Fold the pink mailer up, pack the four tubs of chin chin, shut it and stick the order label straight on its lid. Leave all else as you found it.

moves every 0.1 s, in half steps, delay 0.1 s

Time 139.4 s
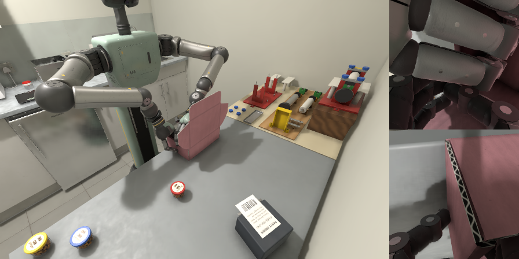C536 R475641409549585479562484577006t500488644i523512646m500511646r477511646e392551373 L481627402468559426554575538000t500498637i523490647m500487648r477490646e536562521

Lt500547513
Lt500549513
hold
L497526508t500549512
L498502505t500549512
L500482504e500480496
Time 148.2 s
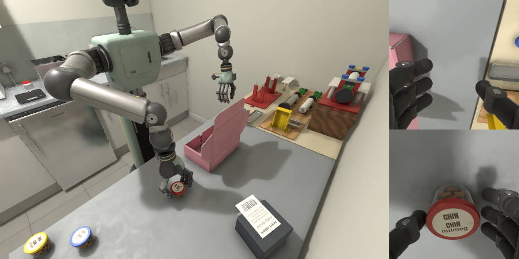C536 R480640351515598487569499572059t500461645i523537647m500537647r477537647e402542376 L543605469510597479570508571049t500534645i523467646m500467647r477467646e537525557

Rt500506499i500497499m500497499r500498499
Rt500509498i500497499m500495499r500497499
Rt500511498i500495499m500494499r500495499
Rt500511498i500495499m500492499r500494499
Ri500496500m500490499
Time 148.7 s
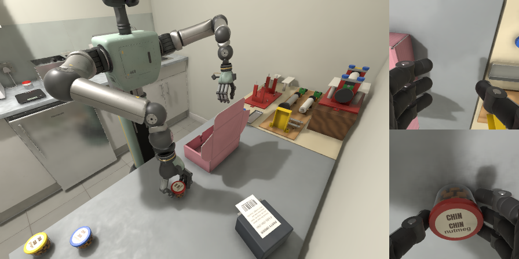C536 R480640351515598487569499572050t500468644i523531646m500535647r477531646e402542376 L543605469510597479570508571049t500534645i523467646m500467647r477467646e537525557

Ri500496500m500488499r500496500
R497492504t500509498m500487498r500496500
R497466504
R498436501
R499418503498500501500
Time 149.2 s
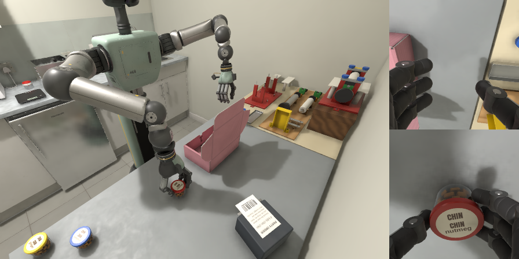C536 R480637351515598487569499572049t500469644i523528646m500535647r477528646e401541376 L543605469510597479570508571049t500534645i523467646m500467647r477467646e537525557

R497416506
R486432525
R477450550
R479472572e485474501
R494490584e504472507
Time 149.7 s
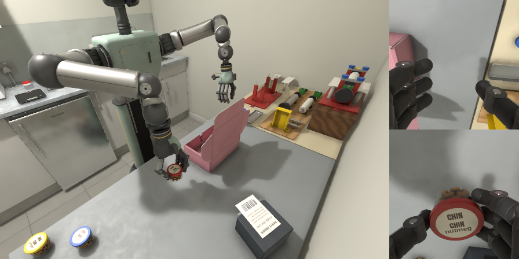C536 R478618357515598486569500573049t500469644i523528646m500535647r477528646e396531376 L543605469510597479570508571049t500534645i523467646m500467647r477467646e537525557

R527498583e540482515
R559500575e572490526
R577500570e587496533
R582498570
R580498571
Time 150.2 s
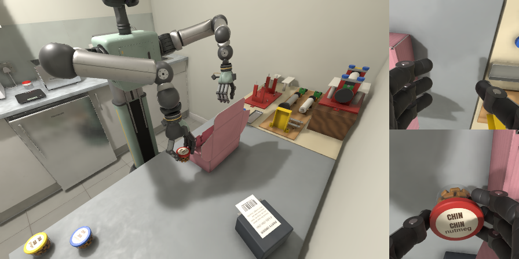C536 R488617378514598486569500572049t500469644i523528646m500535647r477528646e407526381 L543605469510597479570508571049t500534645i523467646m500467647r477467646e537525557

R580498571e588504551
R582498570e591490566
R582498570e587492572
R581496568e582504575
R581498568
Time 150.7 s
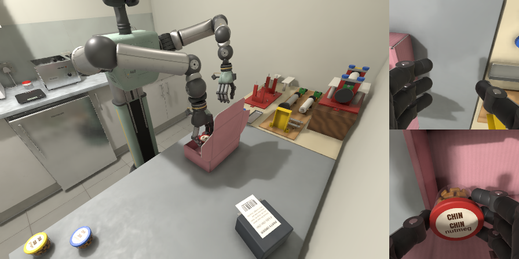C536 R511617397514598486569500573049t500469644i523528646m500535647r477528646e431525396 L543605469510597479570508571049t500534645i523467646m500467647r477467646e537525557

R580498567
R574498565
R544496540
hold
hold
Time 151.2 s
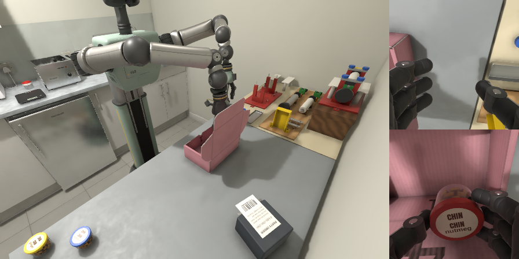C536 R531617414514598486569500573049t500469644i523528646m500535647r477528646e449530417 L543605469510597479570508571049t500534645i523467646m500467647r477467646e537525557

hold
hold
hold
R501534497
R503568492502500499500
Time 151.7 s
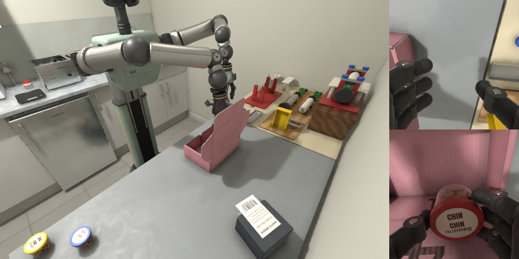C536 R531617414514598486569500573049t500469644i523528646m500535647r477528646e448530417 L543605469510597479570508571049t500534645i523467646m500467647r477467646e537525557

R501574493
R497560495
R496548500
R496540500
R496530502
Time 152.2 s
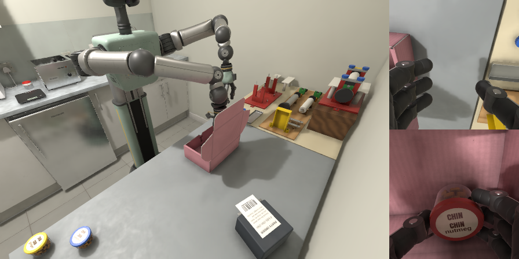C536 R532635412514598487569499572049t500469644i523528646m500535647r477528646e450541417 L543605469510597479570508571049t500534645i523467646m500467647r477467646e537525557

R496520500t500507499m500491498
R495510498t500502500i500499500m500497500r500499500
Rt500499500i500501500m500501500r500501500
hold
Rt500499500i500502500m500501500r500502500
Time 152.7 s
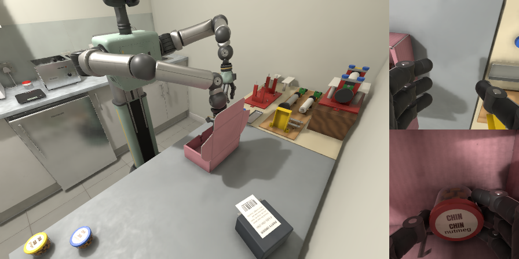C536 R532640412515598487569499573051t500467645i523528646m500536647r477528646e451544417 L543605469510597479570508571049t500534645i523467646m500467647r477467646e537525557

Rm500501500r500502500
Rt500497500i500503500m500503500r500504500
Rt500493500i500509500m500506500r500508500
Rt500492500i500510500m500507500r500510500
Rm500504499
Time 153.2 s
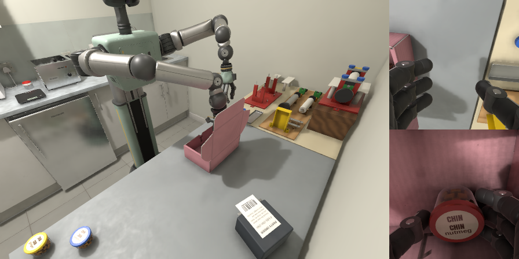C536 R532640412515598487569499573059t500463645i523534646m500540647r477534646e451544417 L543605469510597479570508571049t500534645i523467646m500467647r477467646e537525557

Rm500501499
Rm500498499
Rm500498500
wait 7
R496470500e500480504
R493440499t500498500i500502500m500501500r500501500e499462503
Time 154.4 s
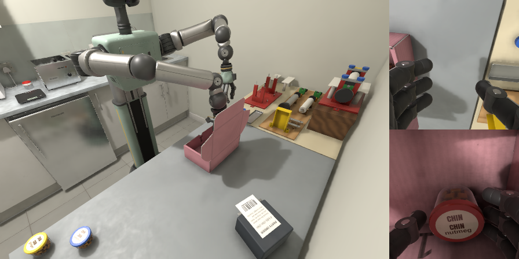C536 R532640412515598487569499573064t500459645i523540646m500541646r477540646e451544417 L543605469510597479570508571049t500534645i523467646m500467647r477467646e537525557

R488418499t500495500i500505500m500504500r500505500e494450497
R480414497
R460436480501500502500
R440460459
R427484441502500504500
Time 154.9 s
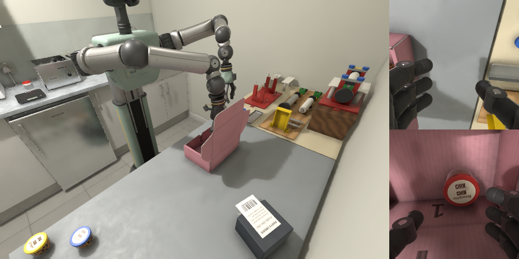C536 R528621410514598487569500573072t500455645i523544646m500544646r477544646e446531412 L543605469510597479570508571049t500534645i523467646m500467647r477467646e537525557

R420496433
R416500433504500503500
R417498435e434490442
R417498433502500504500e434488451
R418500434502500504500
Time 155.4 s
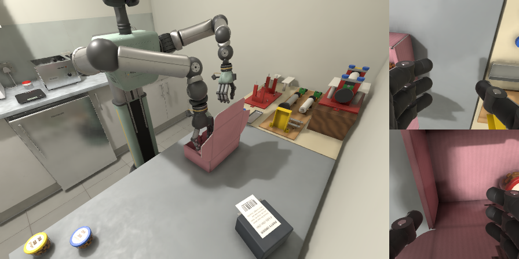C536 R507619393513599489569499573073t500454645i523544646m500544646r477545646e427526393 L543605469510597479570508571049t500534645i523467646m500467647r477467646e537525557

R417500433
R415500432502500504500
R415500432504500503500
R418498434504500503500e434496473
R420498433e437496479
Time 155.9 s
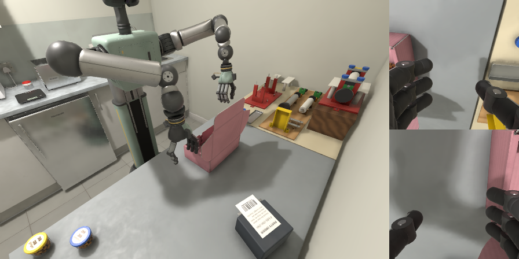C536 R484620374510599491569500573073t500454645i523544646m500544646r477545646e406526380 L543605469510597479570508571049t500534645i523467646m500467647r477467646e537525557

R421498435501500502500e439500482
R417500433502500504500
R418498434502500504500
R417500433502500504500
R418498434
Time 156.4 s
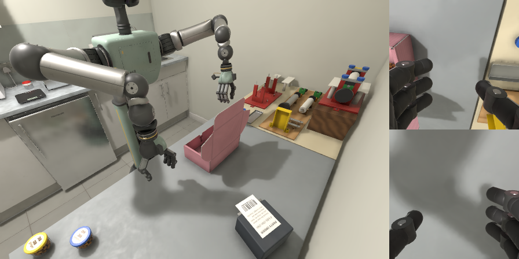C536 R462620355508599493569500573073t500454645i523544646m500544646r477545646e387526375 L543605469510597479570508571049t500534645i523467646m500467647r477467646e537525557

R418498434501500502500e454504495
R420500433502500504500e465500498
R420500433e468502499
R418498434501500502500
R419498436502500504500
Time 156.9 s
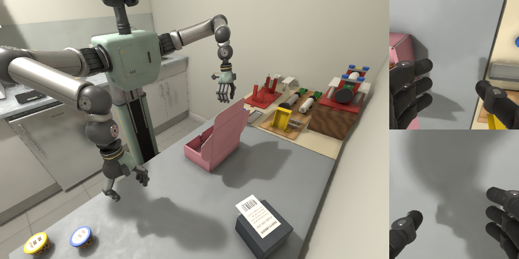C536 R440620336506600494568500573073t500454645i523544646m500544646r477545646e373527374 L543605469510597479570508571049t500534645i523467646m500467647r477467646e537525557

R421498435
R420498433501502502500
R420498433501500502500
R418498434502500504500
R426498440
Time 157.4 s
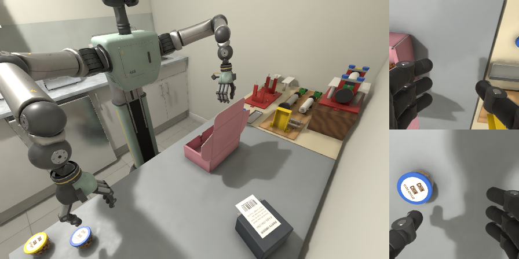C536 R418620318504600496568500573073t500454645i523544646m500544646r477545646e366529374 L543605469510597479570508571049t500534645i523467646m500467647r477467646e537525557

R455498465
hold
R499498503
hold
R500504504r500499500
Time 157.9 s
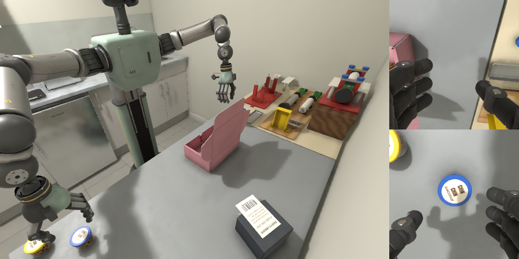C536 R407620309503600497569500573073t500454645i523544646m500544646r477545646e367531373 L543605469510597479570508571049t500534645i523467646m500467647r477467646e537525557

R501534506
R501566506t500502500i500498500m500498500r500498500e507546492
R500568504499500503500i500499500m500499500
R497556504t500506500i500497500m500497500r500497500
R502542504t500502500
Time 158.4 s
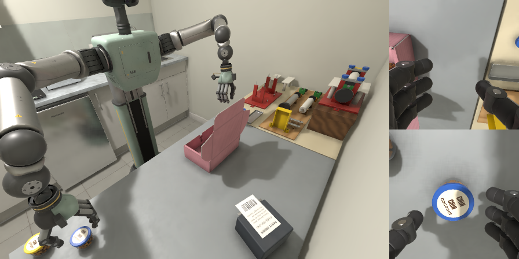C536 R408632309502600497569501573071t500455645i523543646m500543646r477543646e368538372 L543605469510597479570508571049t500534645i523467646m500467647r477467646e537525557

R500534504t500504500i500497500m500497500r500497500e507532496
R499520503t500501500m500499500r500499500
R497508504t500505500i500496500m500496500r500496500
Rt500507500i500493500m500493500r500493500
R499498503t500510500i500490500m500490500r500490500
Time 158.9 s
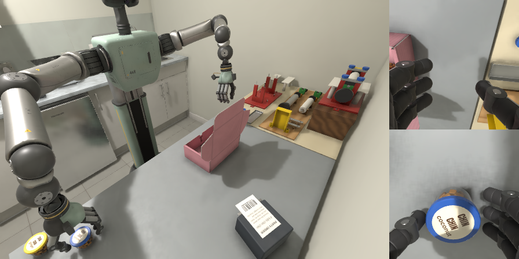C536 R408640309502600497569501573064t500459645i523540646m500541646r477540646e369543372 L543605469510597479570508571049t500534645i523467646m500467647r477467646e537525557

Rt500501500i500499500m500499500r500500501
Rt500505499i500498500m500498500r500498500
Rt500508499i500497500m500496500r500497500
Rt500512498i500494499m500494499r500494499
Rt500510498m500494499
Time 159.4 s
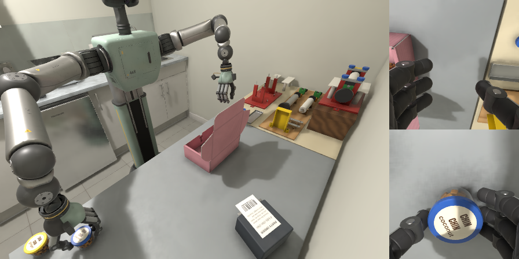C536 R408640309502600497569501573052t500466644i523534646m500535646r477534646e369543372 L543605469510597479570508571049t500534645i523467646m500467647r477467646e537525557

Rt500510499i500495500m500490499r500495500
Rt500508499m500488499r500496500
Rt500508499i500496500m500486499r500496500
R500496504t500509498m500486498r500496499
R503496505t500510498
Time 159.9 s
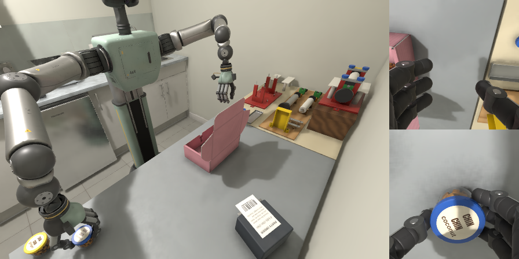C536 R408640309502600497569501573049t500469645i523528646m500536647r477528646e369543372 L543605469510597479570508571049t500534645i523467646m500467647r477467646e537525557

hold
R500498504
hold
hold
R498464501
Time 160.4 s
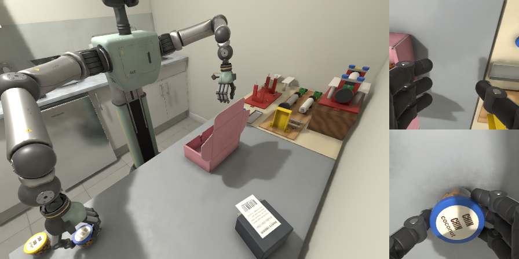C536 R408640310502600497569501573049t500469645i523527646m500536647r477528646e369543372 L543605469510597479570508571049t500534645i523467646m500467647r477467646e537525557

R497432499501500497500
R496418502
R498418505
R515428519
R534446539
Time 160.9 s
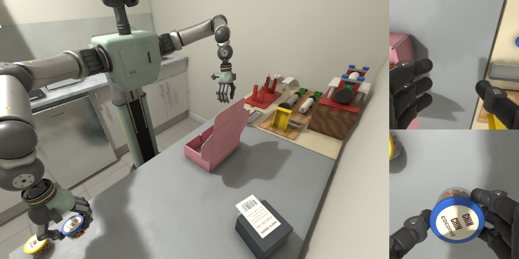C536 R408622310503600497569500573049t500469645i523527646m500536647r477528646e366536373 L542605469510597479570508571049t500534645i523467646m500467647r477467646e537525557

R553472558
R567490573e505486502
R574498581e514482502
R573498579e523482501
R573498579
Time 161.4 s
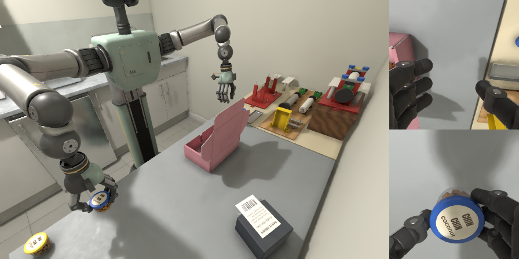C536 R425617327503600497569500573049t500469645i523527646m500536647r477528646e365531373 L543605469510597479570508571049t500534645i523467646m500467647r477467646e537525557

R573498579
R570498578e546486501
R573498579e550476505
R573496579e555482505
R573496579e556494504
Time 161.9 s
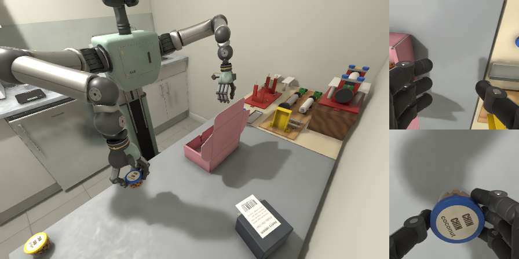C536 R446617349503600497569500573049t500469645i523527646m500536647r477528646e375527374 L543605469510597479570508571049t500534645i523467646m500467647r477467646e537525557

R573498579e562496506
R573500579e568498510
R573498579e573494514
R572498577e575482522
R572496577e577480527
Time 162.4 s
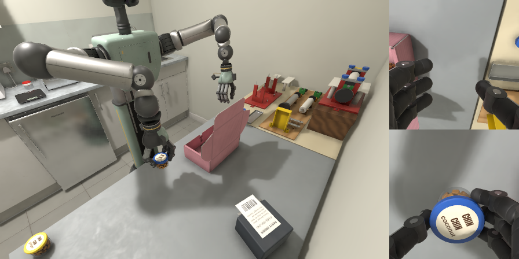C536 R466617370503600497569500573049t500469645i523527646m500536647r477528646e391525376 L543605469510597479570508571049t500534645i523467646m500467647r477467646e537525557

R572496577r500498500
R572498577
R572500577
R571498576
R572498577e579502547
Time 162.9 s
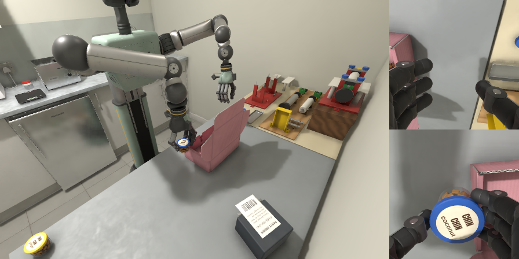C536 R487617391503600498569500573049t500469645i523527646m500536647r477528646e412523384 L543605469510597479570508571049t500534645i523467646m500467647r477467646e537525557

R572498577e577502552
R571496576e578506559
R571498576e574508563
R571498576e571496576
R569498577e570500583
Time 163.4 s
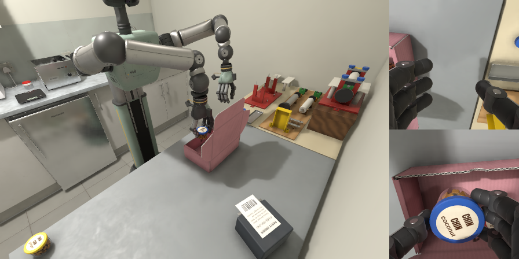C536 R507617413503600498569500573049t500469645i523527646m500536647r477528646e433524399 L543605469510597479570508571049t500534645i523467646m500467647r477467646e537525557

R565496572499500498500e561510579
R539498545
hold
hold
R494498497
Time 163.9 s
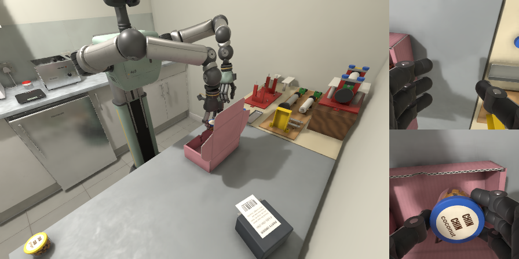C536 R519617425503600497569500573049t500469645i523527646m500536647r477528646e445524415 L543605469510597479570508571049t500534645i523467646m500467647r477467646e537525557

hold
hold
hold
hold
R495500498
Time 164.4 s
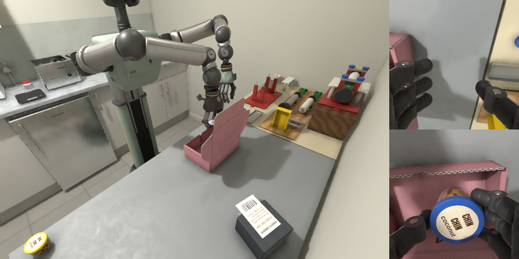C536 R519617425503600498569500573049t500469645i523527646m500536647r477528646e445524414 L543605469510597479570508571049t500534645i523467646m500467647r477467646e537525557

hold
hold
hold
R501532497
R505566493500502500500
